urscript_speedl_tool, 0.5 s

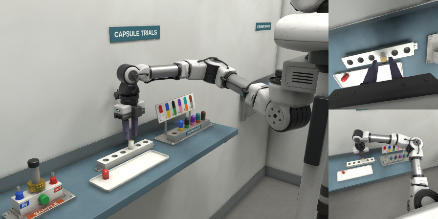R -124 405 1022, 0 100 0, 63 0 78, 29. Base. Camera 484, 0 29 96, 100 0 0

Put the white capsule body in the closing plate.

speedl(in_tool([0.000, 0.000, 0.039, 0.00, -0.02, 0.00]), a=5)
rq_move(187)
set_base([0.000, 0.000, 0.000])
